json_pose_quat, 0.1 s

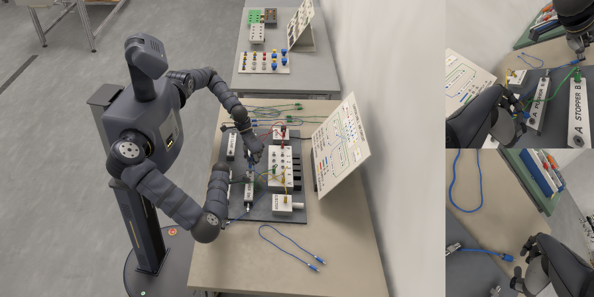R 316 -74 30, -21 8 -97, 35 -92 -15, 12, tips 18 27 106, 17 67 108, 6 43 74, -10 40 66, -22 40 59. L 375 208 105, -1 -12 -99, -82 57 -6, 0, tips 17 -37 106, 19 -56 108, 7 -44 64, -10 -43 59, -22 -41 53. Base. Camera 649 -961 1250, -24 71 -66, 96 29 -4
{"right": {"position": [0.316, -0.074, 0.030], "rotation": [0.061, -0.976, -0.184, 0.096], "gripper": 0.012, "thumb": [0.018, 0.027, 0.106], "index": [0.017, 0.067, 0.108], "middle": [0.006, 0.043, 0.074], "ring": [-0.010, 0.040, 0.066], "little": [-0.022, 0.040, 0.059]}, "left": {"position": [0.375, 0.208, 0.105], "rotation": [0.032, 0.461, -0.886, 0.051], "gripper": 0.000, "thumb": [0.017, -0.037, 0.106], "index": [0.019, -0.056, 0.108], "middle": [0.007, -0.044, 0.064], "ring": [-0.010, -0.043, 0.059], "little": [-0.022, -0.041, 0.053]}, "base": [0.000, 0.000, 0.000]}

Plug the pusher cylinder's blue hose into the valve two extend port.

{"right": {"position": [0.318, -0.074, 0.030], "rotation": [0.062, -0.974, -0.198, 0.085], "index": [0.017, 0.066, 0.108]}, "left": {"position": [0.374, 0.208, 0.101], "rotation": [0.005, 0.461, -0.887, 0.015], "thumb": [0.018, -0.040, 0.105], "index": [0.020, -0.052, 0.106], "middle": [0.007, -0.044, 0.065], "ring": [-0.010, -0.043, 0.058], "little": [-0.022, -0.041, 0.052]}}
